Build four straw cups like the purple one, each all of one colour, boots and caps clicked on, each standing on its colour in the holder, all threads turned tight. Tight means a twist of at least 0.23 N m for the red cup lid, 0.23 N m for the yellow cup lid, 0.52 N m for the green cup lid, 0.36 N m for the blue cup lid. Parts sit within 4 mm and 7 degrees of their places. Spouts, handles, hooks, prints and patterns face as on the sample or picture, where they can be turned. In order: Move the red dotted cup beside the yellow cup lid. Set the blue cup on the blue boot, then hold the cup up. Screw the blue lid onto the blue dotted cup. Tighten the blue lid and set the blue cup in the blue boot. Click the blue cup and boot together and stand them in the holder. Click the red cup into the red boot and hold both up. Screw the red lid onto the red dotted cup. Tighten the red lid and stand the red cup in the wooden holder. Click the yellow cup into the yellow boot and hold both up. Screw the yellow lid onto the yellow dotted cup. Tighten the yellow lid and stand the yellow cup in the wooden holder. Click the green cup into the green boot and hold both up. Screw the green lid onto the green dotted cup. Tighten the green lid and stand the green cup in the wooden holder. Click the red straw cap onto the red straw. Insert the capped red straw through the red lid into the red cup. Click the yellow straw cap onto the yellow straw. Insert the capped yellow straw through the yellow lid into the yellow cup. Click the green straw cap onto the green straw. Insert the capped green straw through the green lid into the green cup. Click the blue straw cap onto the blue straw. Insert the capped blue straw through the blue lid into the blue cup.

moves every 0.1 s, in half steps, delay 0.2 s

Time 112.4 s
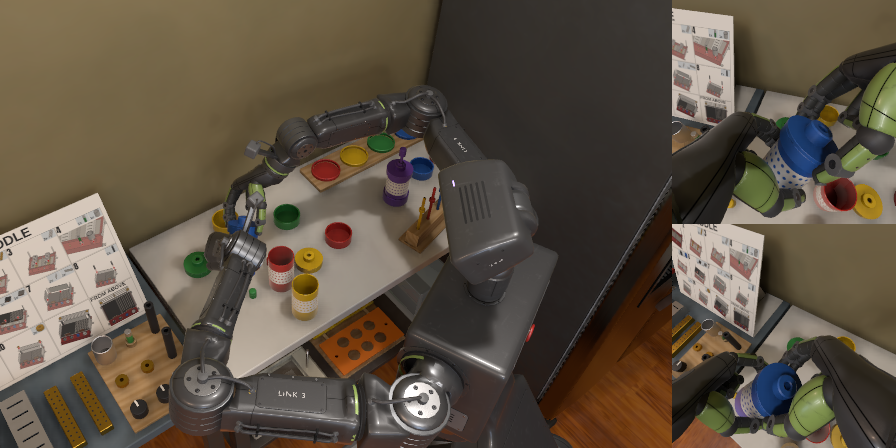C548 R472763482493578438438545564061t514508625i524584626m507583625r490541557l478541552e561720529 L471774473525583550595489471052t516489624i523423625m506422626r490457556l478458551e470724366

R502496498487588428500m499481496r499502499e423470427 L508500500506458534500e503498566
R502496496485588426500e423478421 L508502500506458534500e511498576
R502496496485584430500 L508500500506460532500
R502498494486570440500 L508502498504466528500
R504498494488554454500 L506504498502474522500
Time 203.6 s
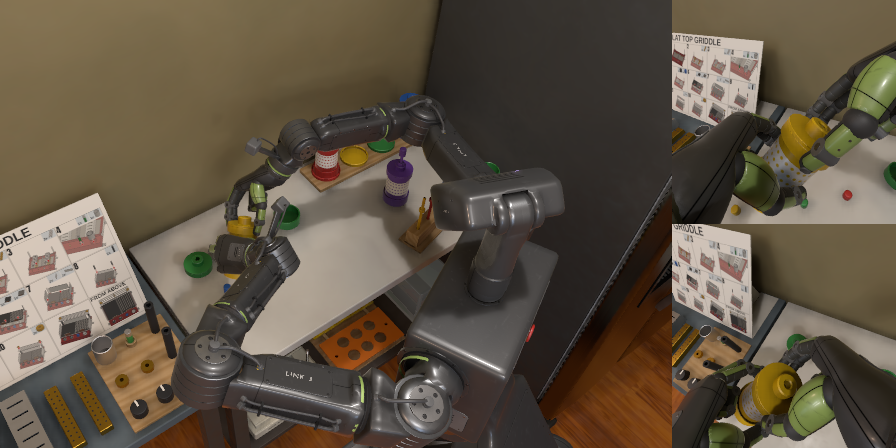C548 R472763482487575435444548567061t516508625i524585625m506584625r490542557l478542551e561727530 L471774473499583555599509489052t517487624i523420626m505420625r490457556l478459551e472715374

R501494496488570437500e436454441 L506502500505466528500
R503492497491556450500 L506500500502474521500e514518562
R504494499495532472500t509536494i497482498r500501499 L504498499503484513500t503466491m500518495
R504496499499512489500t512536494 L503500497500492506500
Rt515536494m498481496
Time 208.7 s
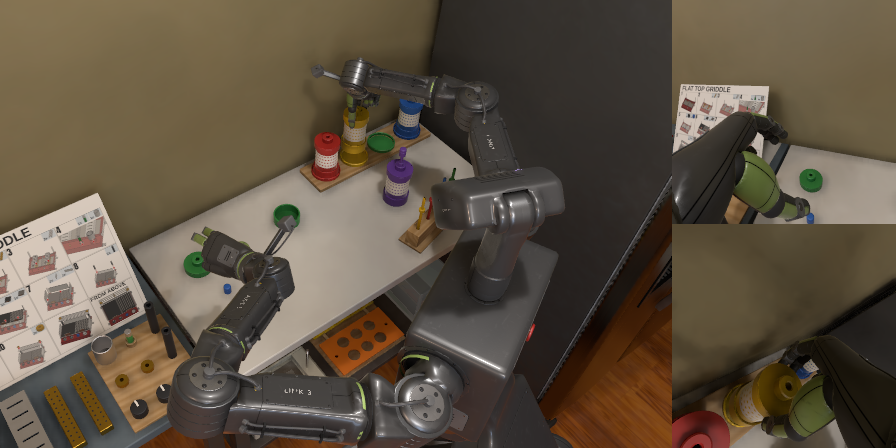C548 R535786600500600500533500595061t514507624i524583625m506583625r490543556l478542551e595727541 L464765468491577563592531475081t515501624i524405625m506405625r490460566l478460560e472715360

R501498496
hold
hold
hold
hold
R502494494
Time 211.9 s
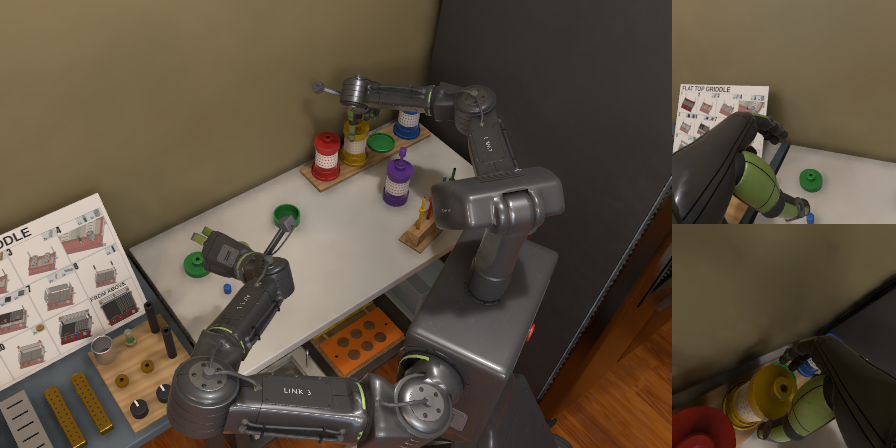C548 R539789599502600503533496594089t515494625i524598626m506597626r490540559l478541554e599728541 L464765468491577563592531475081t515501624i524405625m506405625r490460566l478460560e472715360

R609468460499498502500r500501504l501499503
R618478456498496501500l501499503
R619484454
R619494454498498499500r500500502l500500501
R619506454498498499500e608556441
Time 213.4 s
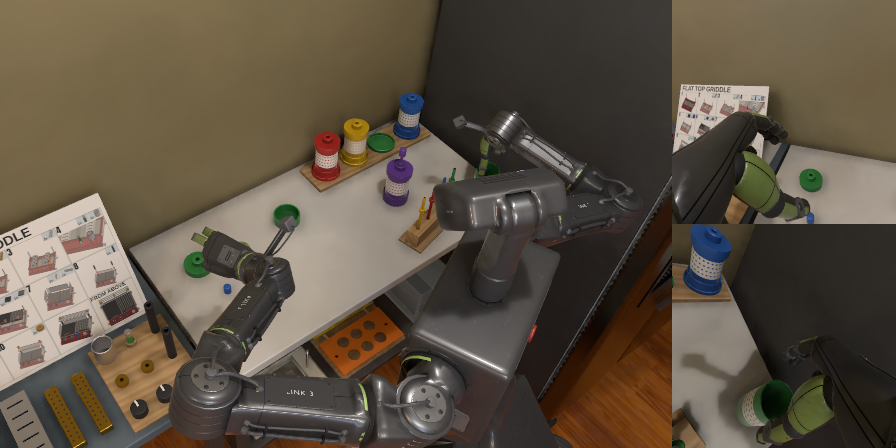C548 R621791569500600500526500596087t515496625i523598626m507598626r490540566l479539559e671755493 L465764468491577563592531475081t515501624i524405625m506405625r490460566l478460560e472715360

hold
hold
hold
hold
R499498498
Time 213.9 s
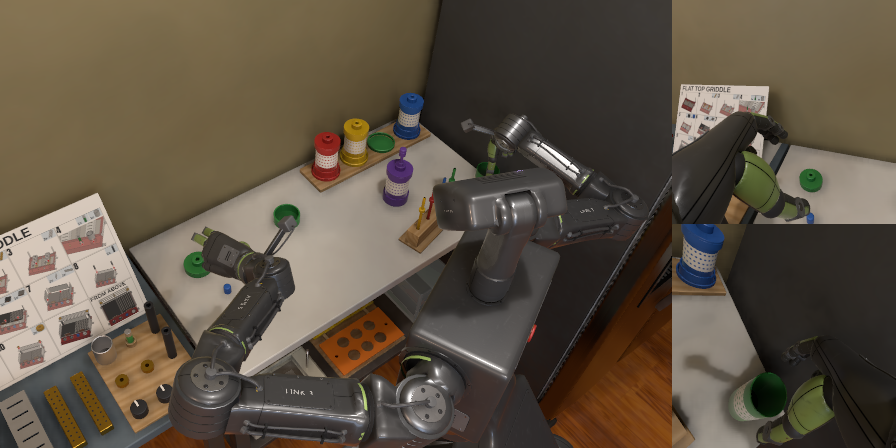C548 R622792568500600500526500596087t515496625i523598626m507598626r490540566l479539559e672755492 L465765468491577563592531475081t515501624i524405625m506405625r490460566l478460560e472715360

hold
R498498499
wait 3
R499506496t500504500i500496500m500496500
R497516495
R497530497m500496500
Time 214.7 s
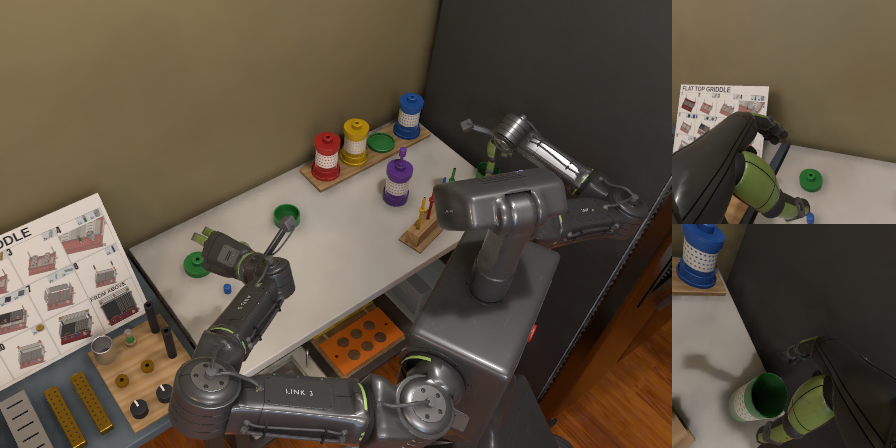C548 R622793568500600500526500596086t515497625i523597626m507598626r490540566l479539559e671755492 L465765468491577563592531475081t515501624i524405625m506405625r490460566l478460560e472715360

R499540498t500503500i500497500m500496500e500512494
R499538498t500504500i500497500m500496500e500512494
R499526498i500497500m500495500e499508496
R501512498t500503500i500497500m500495500
R501502498t500503500i500497500m500495500
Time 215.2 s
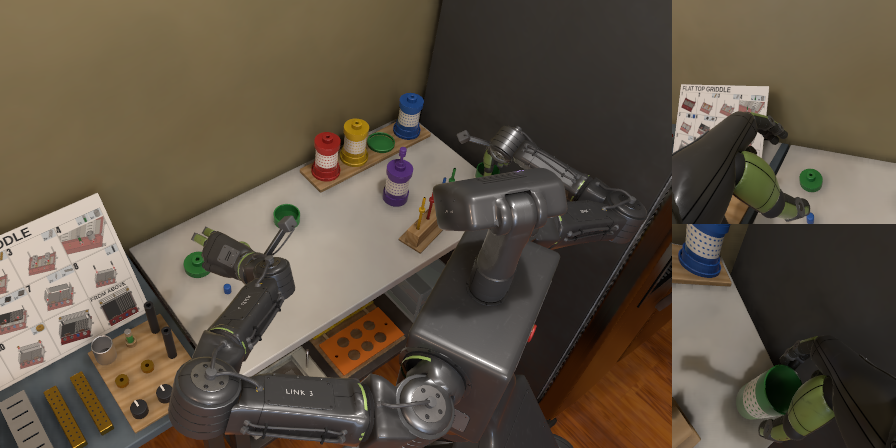C548 R621802568500600500526500596073t515503625i523591626m507591626r490540566l479539559e671757491 L465764468491577563592531475081t515501624i524405625m506405625r490460566l478460560e472715360

Rt500503500i500497500m500495500
Rt500503500i500497500m500495500
Rt500503500i500496500m500495500
Rt499503500m500495500
Rt499503500i500496500m500495500
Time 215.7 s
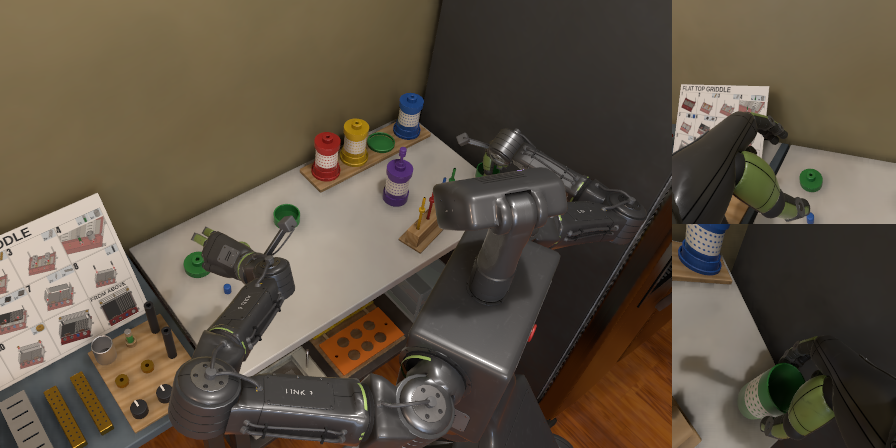C548 R622803568500600500526500596062t515507625i523586626m506582626r490540566l479539559e671757491 L465765468491577563592531475081t515501624i524405625m506405625r490460566l478460560e472715360

Rt500503500i500496500m500494500
Rt500508500i500492500m500499500
R499498498500498500500t500499500i500493500m500499500
Rt501520498i500492499m500489497r500500499l500501499
R501498498t503543489i499482496m499477492r500500497l501501498
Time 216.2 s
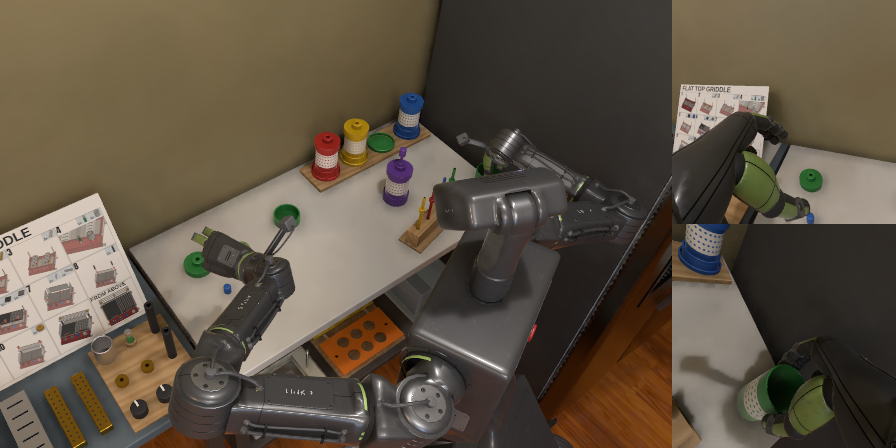C548 R621803568500600500526500597056t515509625i523580626m506580626r490540566l479539559e671757491 L465765468491577563592531475081t515501624i524405625m506405625r490460566l478460560e472715360

Rt507561475i498473493m499469487l501501497
Rt506559475r500500497
R499494498t507561472i497469491m499466486r500500497l500500498
R497482497r500500497l500500498
R492462498i495469491r500500497l500500498
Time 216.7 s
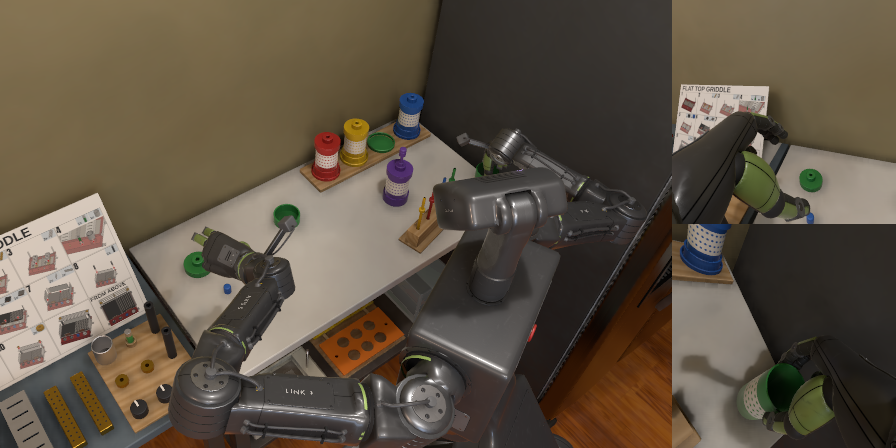C548 R622803568500600500526500597051t515512625i526578625m509578625r490540562l479540556e671757491 L465765468491577563592531475081t515501624i524405625m506405625r490460566l478460560e472715360

R483432495500496500500t507557476i494473493m493468488r500500497l500501498
R471406492500494500500t508551481i494477494m493472490l500501498e492486529
R460390489500490500500t508544487i496481496m495475492r500501497l500501498e484486541
R451382489500488500500t505536491i498484497m500479494l500501498e479480552
R449380488500488500500t503535492l500501498e473472561
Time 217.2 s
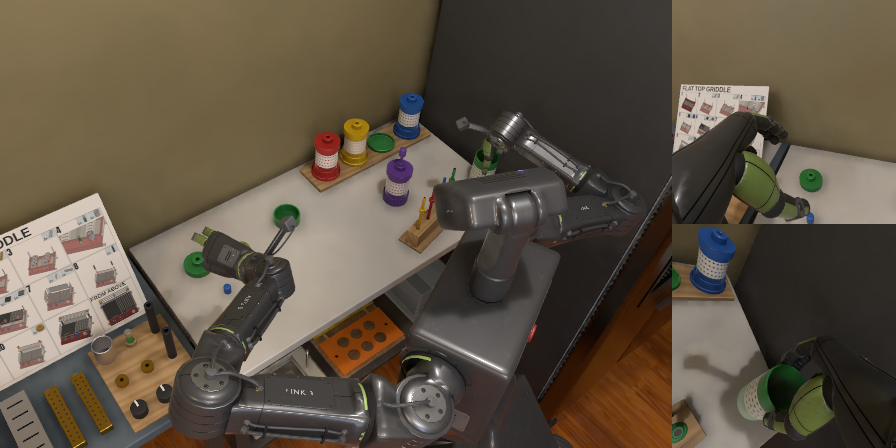C548 R616784567500600500522500598051t516511625i524578625m506577625r491540558l479541553e670754496 L465765468491577563592531475081t515501624i524405625m506405625r490460566l478460560e472715360

R448384486500488500500t501535492m500480494r499501499e470454562
R438396483500486500500t501542488i498480496m499477492e471432558
R426412482500484500500t503553481i497475494m499472490r499502499e466424557
R406434478500478500500t504559474i497470491m499468486e456436561
R390454476500474500500t504561473i497469491m500467486
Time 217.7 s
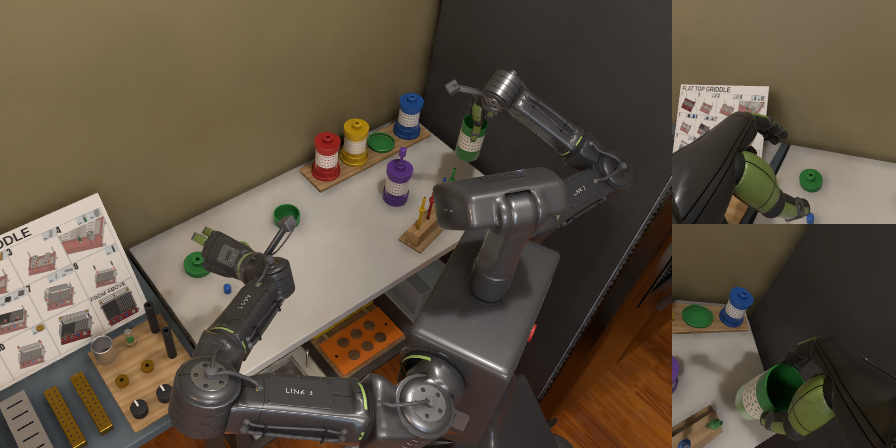C548 R600755563500600500509500600051t518511625i524578625m505577626r490542556l478542551e662740512 L465765468491577563592531475081t515501624i524405625m506405625r490460566l478460560e472715360

R381472473500474500500t504561472
R379476473500472500500t503560473
R379488473500472500500t503557476i497472492m497470488
R381500471499472502500t503551482i497476494m496473490
R385518472501474502500t504545487i497480496m496476492
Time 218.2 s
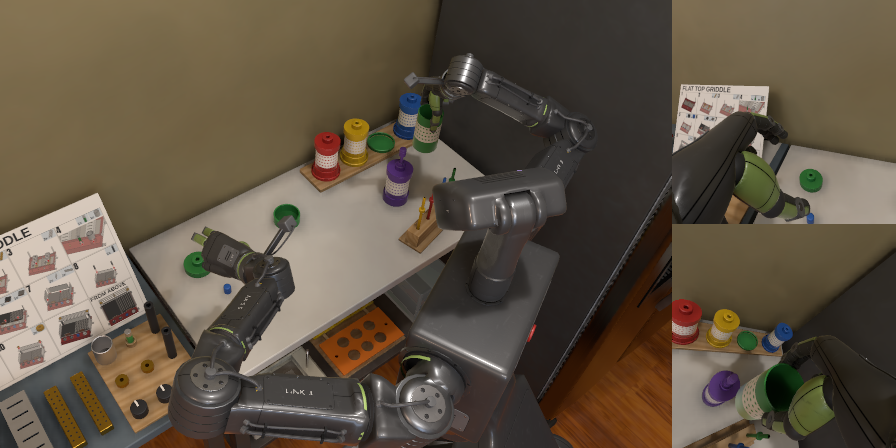C548 R565748556501600500482500598051t515511625i525578625m509577626r490543556l478542551e641733530 L464765468491577563592531475081t515501624i524405625m506405625r490460566l478460560e472715360

R389536473502474501500t503538491i497484497m498479494
R393552474500474500500t502531494i498487498m499482495
R395560475499474502500t502533493i498486498
R397564476499476502500t502537491i498484497m499480493
R397564476501476502500t504549484i497478495m499474490e427514515
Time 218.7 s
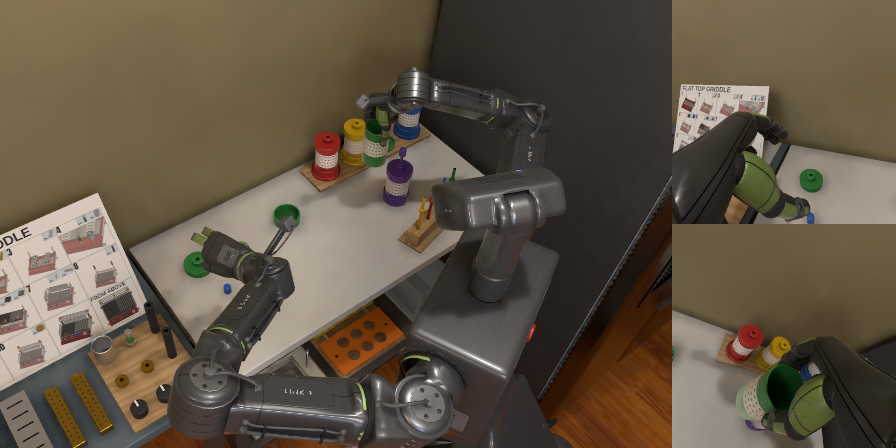C548 R538759550501600500460500592052t515510625i524578625m506577626r490543556l478542551e620733539 L464765468491577563592531475081t515501624i524405625m506405625r490460566l478460560e472715360

R395564475501476502500t506559475i497471492m499468487e426516511
R397562476501476502500t507561473i497470491m499467486e424520506
R399564476500476500500t507563471i497467490m499464485e421528501
R396564477500476500500t507562471e420530497
R406566480501478502500t505559474i497469491m502467486e427530492
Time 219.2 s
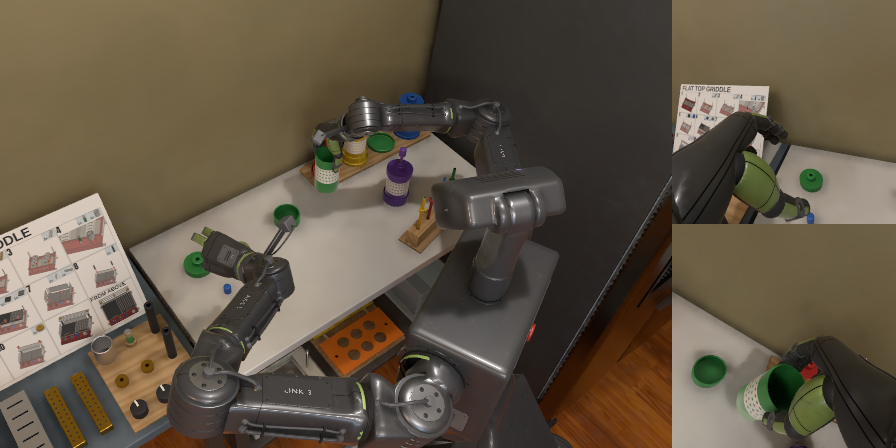C548 R510777544500600499441501581050t516512625i524578625m503577626r490543556l478542551e599739541 L464764468491577563592531475081t515501624i524405625m506405625r490460566l478460560e472715360

R420564482501482502500t504554479i495474493m497470488e434526490
R447550488501488502500t504547485i495478495m496473491
R471534492501492502500t503540490i496482496m497477493r500501499
R488516497t502531494i497486498m498481495
Rt501523497i498490499m499485497
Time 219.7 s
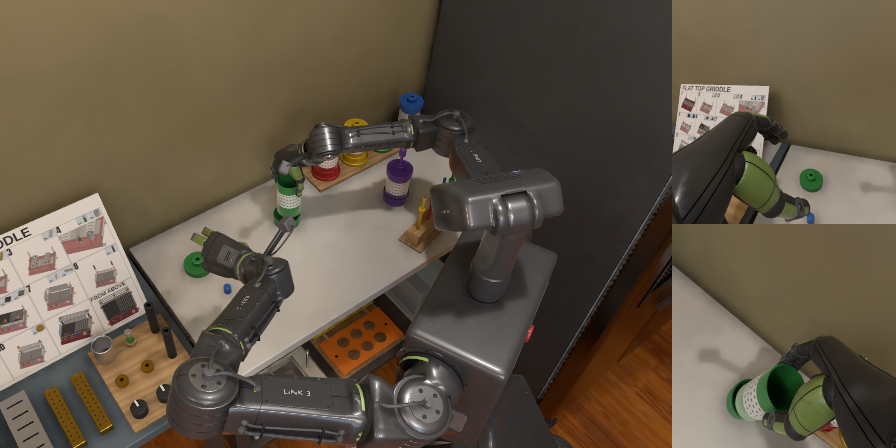C548 R491793540500600499430500571051t515511625i525577625m507577626r490543556l478542551e585745539 L464765468491577563592531475081t515501624i524405625m506405625r490460566l478460560e472715360

Rt501521498i498491499
Rt502528495i498487498m500483495r500500501
Rt503543489i498481496m500477492l500500501
Rt506559476i497472492m500469486r500499501
R502496499t507565470i497468490m499465484
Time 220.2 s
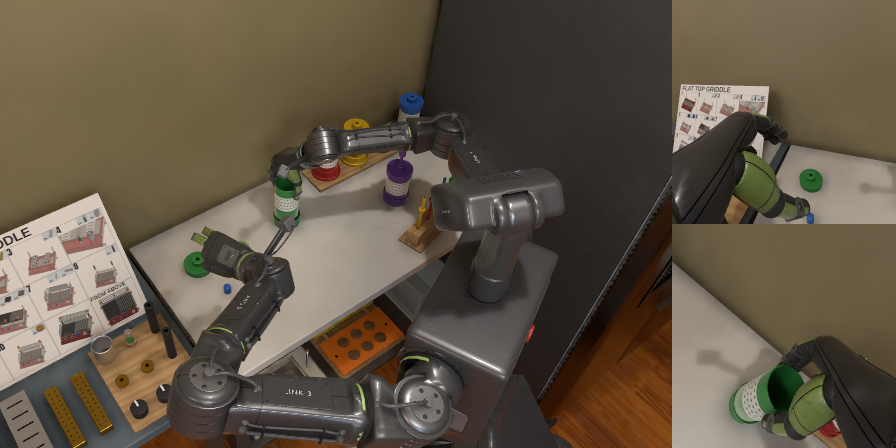C548 R491793540500600500429500571052t515510625i524577626m506576627r490543556l478542551e584745539 L464765468491577563592531475081t515501624i524405625m506405625r490460566l478460560e472715360

hold
R502496499r500501499
Rt508561473i494472491m495468485l501500499
Rt508555480i494476493m495471488r500501498l500501498
Rt508548485i495480495m497474490r500501498
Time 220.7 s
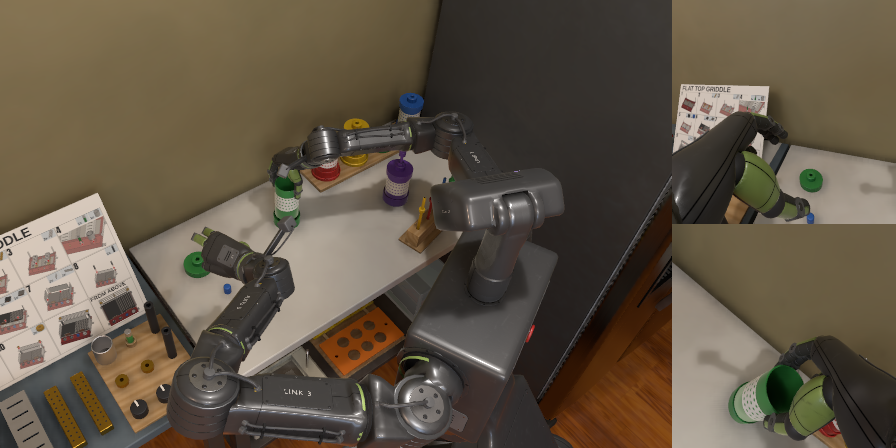C548 R491793541500600500429500571051t513510625i526575626m509576626r490543556l478542551e585745539 L464765468491577563592531475081t515501624i524405625m506405625r490460566l478460560e472715360

R501500498502500499500t505540490i498483496m500478492r500501498l500501498
R499504502505500497500t502531494i498487498m500482495r499501498l500501498
R498512501505500497500t499522497i498491499m500487497
R500522500t498517498i499493499m501489497
R501528498502500501500t498525496i499490498m501486495r500500501l501499502
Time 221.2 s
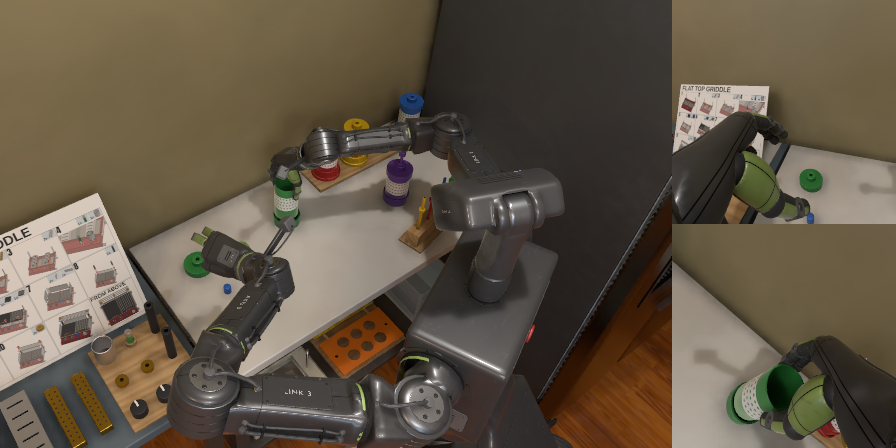C548 R491796541501600502429499571052t518510625i523578626m506576627r489544553l477544548e584746539 L464765468491577563592531475081t515501624i524405625m506405625r490460566l478460560e472715360

R501532498t500538491i498483497m500479493r500499503l501498503
R501532498t503555480i497474493m499471488l501498503
R501530498t506565470i497468490m499465484
R502530499
R504538499
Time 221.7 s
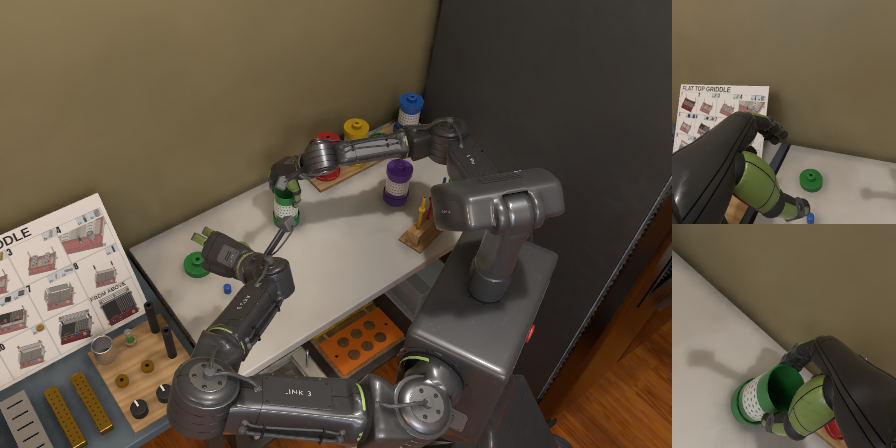C548 R490802541500600503429498571051t515511624i523577625m504576626r490543556l478542551e583749538 L465764468491577563592531475081t515501624i524405625m506405625r490460566l478460560e472715360

R506540502
R506538502t507561473i497471491m504469487
R506528502t507557478i498474493m504472489r500501499
R506510500t506553482i498477494m503474491
R505494497t504549485i498479495m500476492
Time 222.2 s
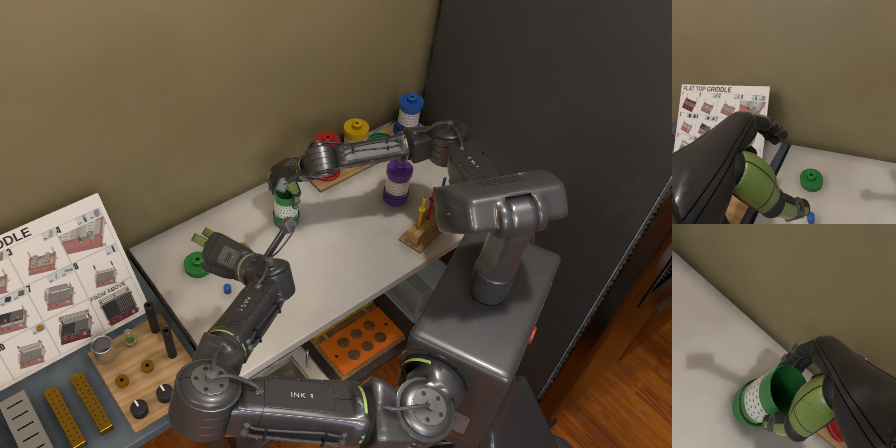C548 R490803541500600503430497571051t515509624i524575625m505575625r490543556l478542551e583750538 L465764468491577563592531475081t515501624i524405625m506405625r490460566l478460560e472716360

R505476497t503544488i497481496m501478493
R505468497t502540491i497484497m501479494
R505472497t501533494i497487498m501482495l500501499
Rt501525496i498490498m500485496
Rt501527496i498489498m500484495
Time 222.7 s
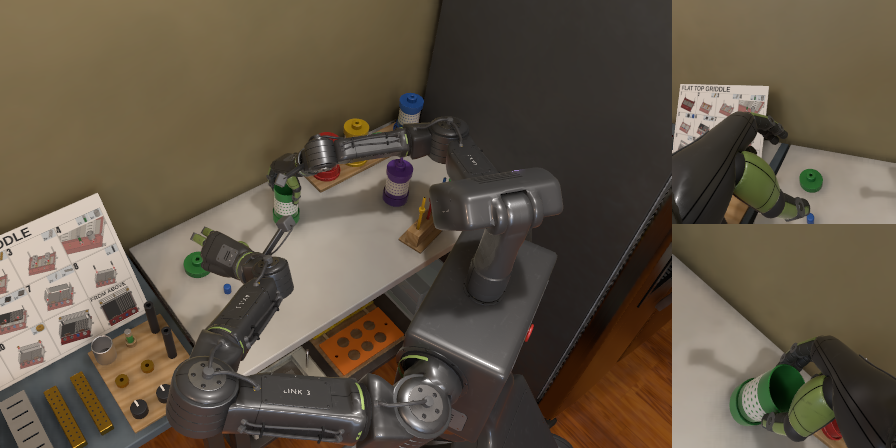C548 R491799542501600503429499571052t516509624i525576625m506576626r490543556l478542551e584748538 L464765468491577563592531475081t515501624i524405625m506405625r490460566l478460560e472715360

Rt502536493i498485497m500480494l501500501
R499498498t504551484i497477494m500473489r500499501l501499501
Rt507564472i496469490m500466484
R499498496t507564471i496468490
Rm501466484r500500499
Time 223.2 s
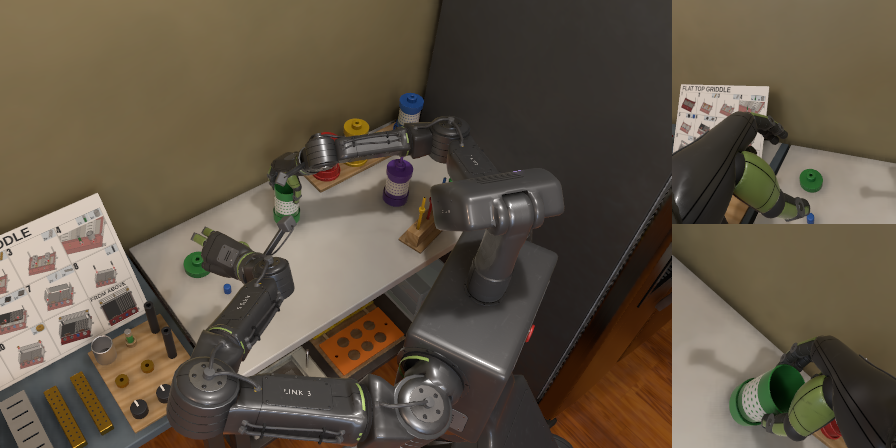C548 R490798542501600503429499571050t516510624i524576625m503575626r490543557l478542551e584748538 L464765468491577563592531475081t515501624i524405625m506405625r490460566l478460560e472715360

hold
Rt505560475i496472491m503469486r500501499
Rt503554481i496476494m501473489r500501498l500501499
Rt502547486i496480495m498476491l500501498
Rt502540491i495485497m494479493r500501498
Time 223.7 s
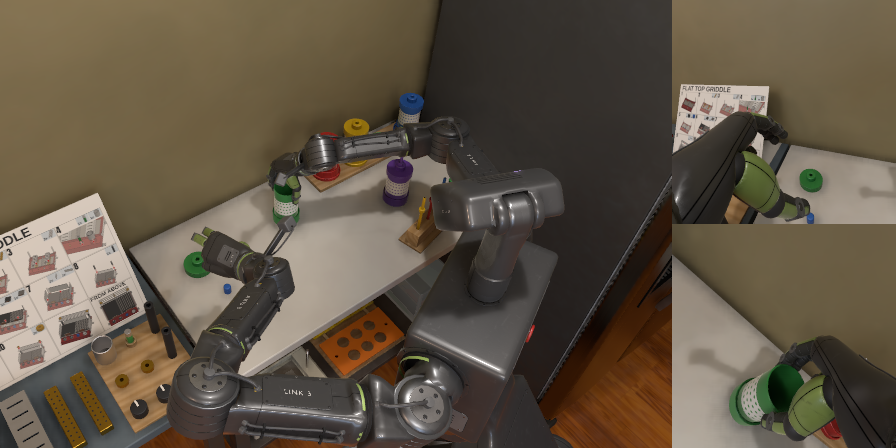C548 R490798541501600503429499571051t515509625i527575625m511575626r490543556l478542551e583748538 L464765468491577563592531475081t515501624i524405625m506405625r490460566l478460560e472715360

Rt503531495i497489498m499483495r500501498l500501498
Rt502522498i498493499m500488497
Rt501519498i499494499m501489497r500501500l500500501
Rt501525497i498492499m500487496r500500501
R498492491498502499500t502541491i498483497m500479493r500499503l501499503 L501498498499504498500t500504500i500497500m500497500
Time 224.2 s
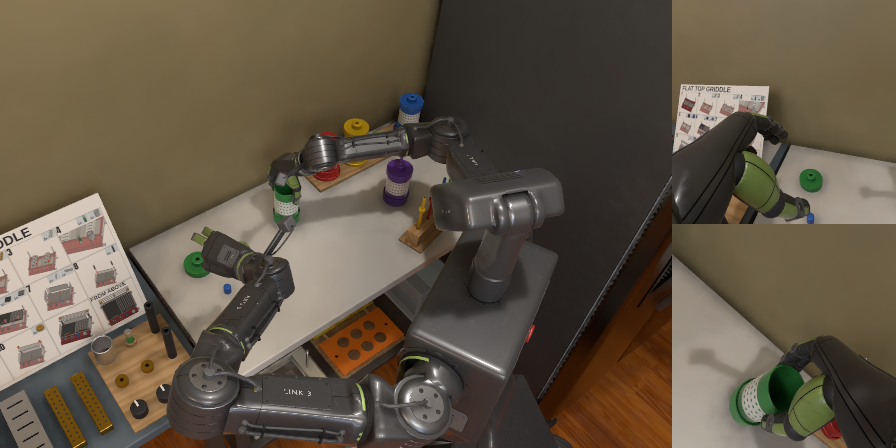C548 R490798541501600503429499571053t516508625i525576625m506575626r490544554l477543549e583748538 L464765468491577563592531475081t515501624i524405625m506405625r490460566l478460560e472715360

R496486478494508498500t505558478i497473492m500470487l501499502e482488497 L498498499496508491500
R488474453486516498500t507565471i496468490m500466484 L491500502491516481500i500497500
R480460428478524496500t507565470 L486502505486526469500e511462489
R477456419474526495500 L486498505485530465500e517450498
R480458428476524496500t506563472i497469490m502468485r499500499 L490494506488528470500e512462508
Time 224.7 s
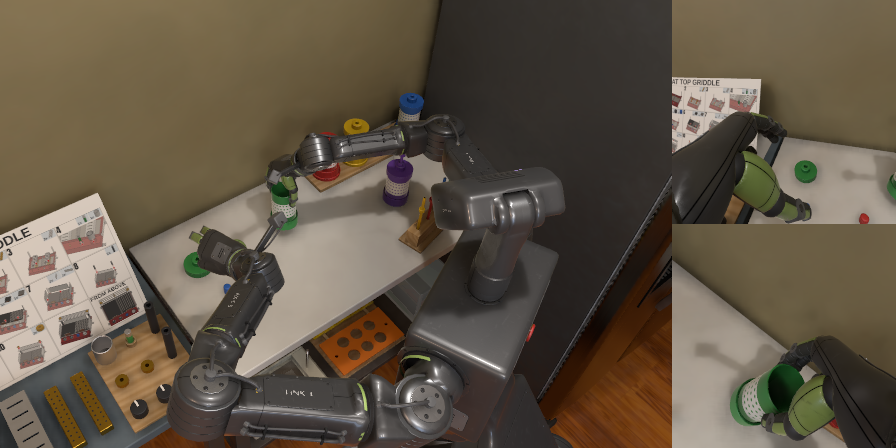C548 R487792530502599490440509579050t517510625i523576625m502574626r490543557l478542551e577746537 L463766469514582556591512460088t515505624i524402625m507402625r490460566l478460560e473711358

R484464437480522497500t503559476i499472491m504471487 L492494506490524475500e503490511
R486464440480520497500t501552482i499477494m501474489l500500499 L493496509490522475500e490522512
R484464431476524496500t501546487i497482495m494477491r500501499 L492500508488526470500e479560517
R480458422474526495500t504537492i497486497m495480493l500501499 L492502508486530467500e475582530
R476456414472528494500t505529495i498490498m497484495r500501499 L490504508485534463500
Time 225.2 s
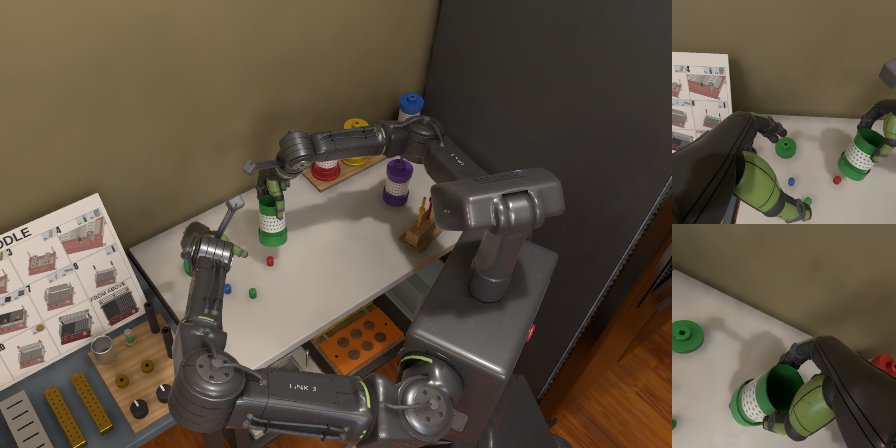C548 R482783511501595469459529587052t513509625i525576625m508576626r490543556l478542550e564743532 L461765471546579540579484441088t515505624i524402625m507402625r490460566l478460560e472712361

R476450408470532496500t504521498i499493499m499487497 L489502509484538460500
R479450411470532496500t503526497i499490499m500485496l501500500e448484465 L493500510486536461500
R484458423474526495500t502539491i498483497m500479493r500499501l501499501e457474469 L495502511486530467500
R487466434478522496500t504557480i497474493m499471488r500499502e466478474 L493502509489526472500
R489470443482518497500t506565471i496468490m499466484r500499501e473478478 L496500507492522477500
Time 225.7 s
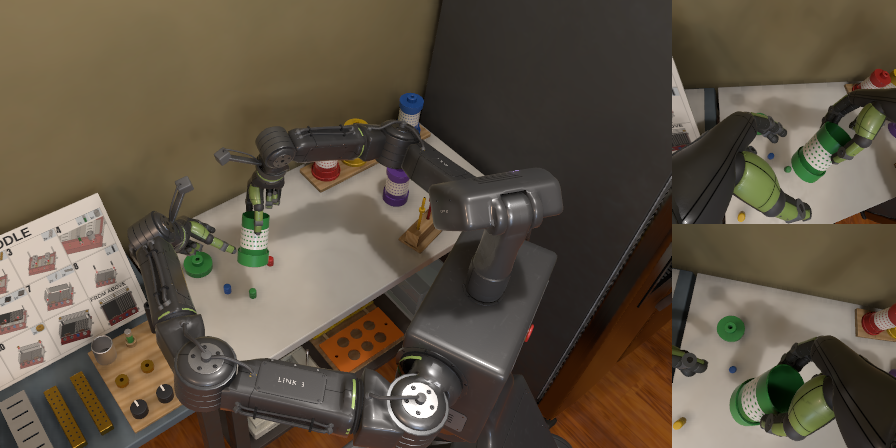C548 R476772490495586449482550585052t517509625i524577626m506575626r490544555l478542550e551739523 L459766473577563514550454427088t515505624i524402625m507402625r490460566l478460560e471727380

R491476456486514498500e481480484 L497504503493516481500
R493482471490510499500t506564470i497468489e488480490 L499500502495510488500
R499492487t505562472i498469490m502468485r500501499
Rt503558476i498472491m503471487
Rt502552482i497477494m500474489
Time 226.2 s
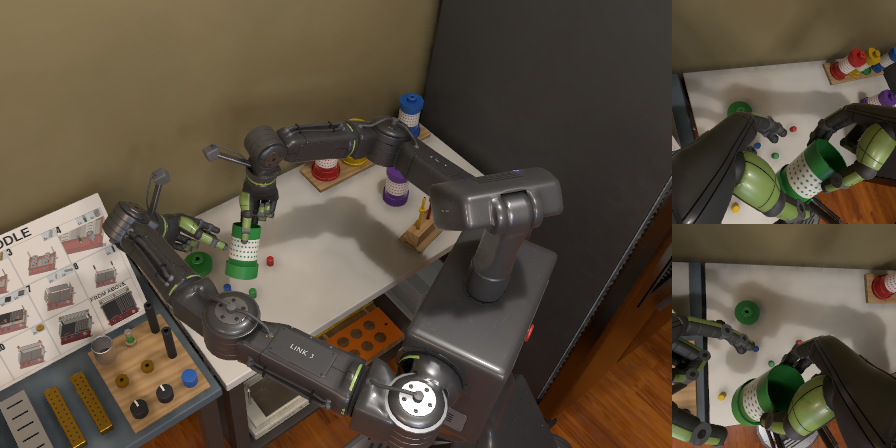C548 R473767480490579440493559580051t517509625i526576625m510575626r490543556l478542551e546734520 L458766474586551500533444424088t515505624i524402625m507402625r490460566l478460560e478731401

Rt502546487i497482496m494476491
Rt503537492i498486497m498480493r500500499l500501499 L504498495500500500500
Rt502528495i499490498m499484495
R504498501t501524497i499492499m500486496
Rt500527496i499490498m500485495
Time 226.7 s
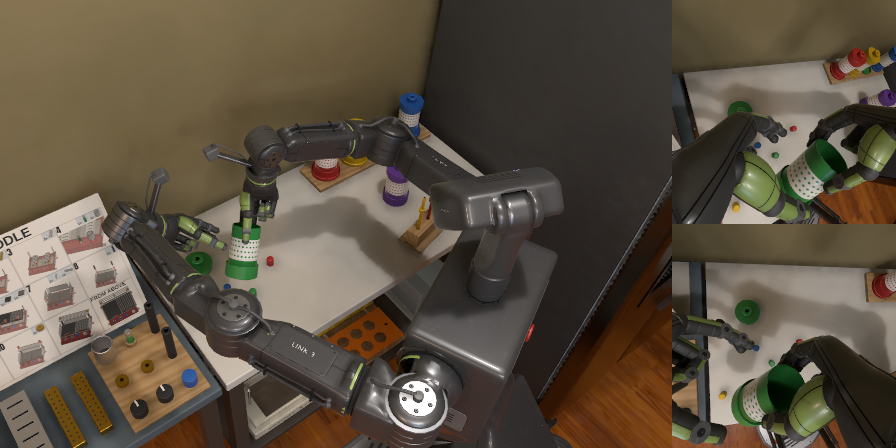C548 R473767480490579440493559580052t516509625i525577625m505575626r490543555l478542550e547734520 L458766474586551500533444424088t515505624i524402625m507402625r490460566l478460560e478731401

Rt502540491i498483497m500479493r500500501l501499501
Rt504557479i497474493m500471487r500499502l501499502
Rt506565471i496469490m500467484r500500501l501499501
Rm500466484
hold
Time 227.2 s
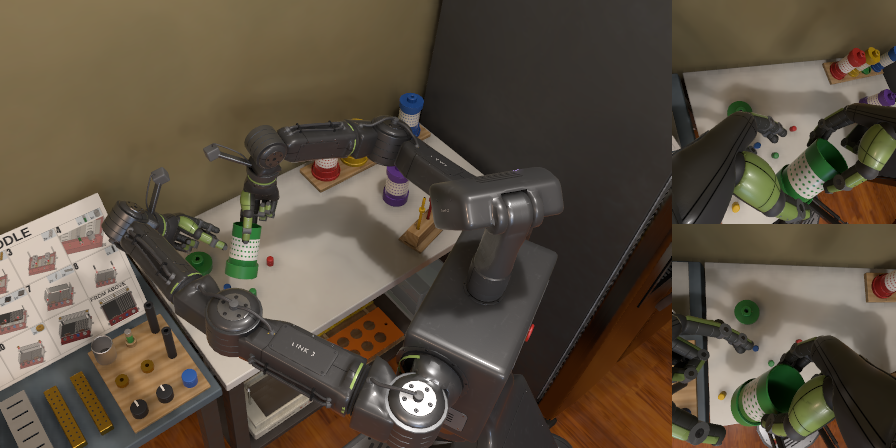C548 R474767480490579440493559580051t516510624i525576625m505575626r490543557l478542551e547735520 L458766474586551500533444424088t515505624i524402625m507402625r490460566l478460560e478731401

Rt506563472i496470491m501467485 Lt500495500i500504500m500504500
Rt505559476i496473492m501470486 L509500496t500494500i500505500m500506500
Rt504552482i497477494m502473489r500500499 L518504495501498498500t500494500i500505500
Rt502544488i498481496m502477492l500501499 L529512493t500494500i500505500m500505500
Rt501537492i498485497m498479493 L539520494501498496500t500494500i500505500m500505500l501501500
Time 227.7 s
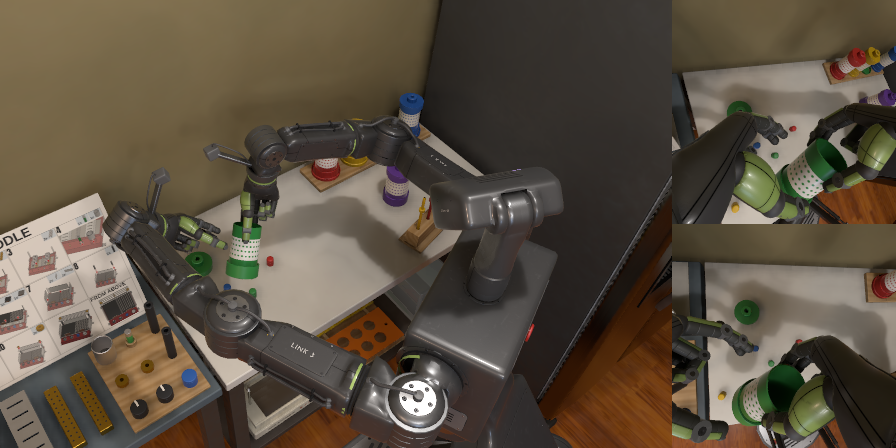C548 R474767480490579440493559580051t516510625i525576625m507575626r490543556l478541551e547735520 L460767474586550500533444424076t515499624i524407625m506408625r490460566l478460560e476731398

Rt501531494i498488498m499482494 L547524496t500494500i500505500m500505500
Rt501528496i499489499m500484495 L549524497t500495500i500505500m500505500
Rt501530495i498488498m500483495l500500501 L542518497t500495500i500505500m500505500
Rt502543489i498481496m500477492r500500501l500499501 L532514498t500495500i500505500m500505500
Rt505560477i496472492m500469486 L517506498t500495500i500505500m500505500
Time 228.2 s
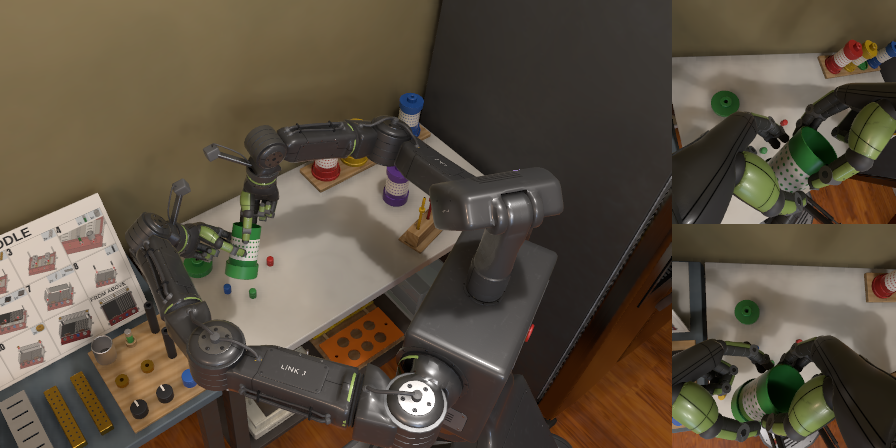C548 R474767480490579440493559580052t516509625i525576626m505575626r490543556l478542551e547735520 L471774473587549501532444424060t515490624i524415625m506415625r490460566l479461560e472734386

Rt506564471i496469490m500466484 Lt500496500i500505500m500505500
Rt507564471 Lt500501500i500505500m500499500
Rr499500499 Lt500482498i499508499m500508498r500500499l500500499
Rt507562473i495472491m499467485 Lt503458489i498519497m499519495r500500497l500500498
Rt506557479i496475493m499470487 Lt506441474i497530492m499530490l501500497
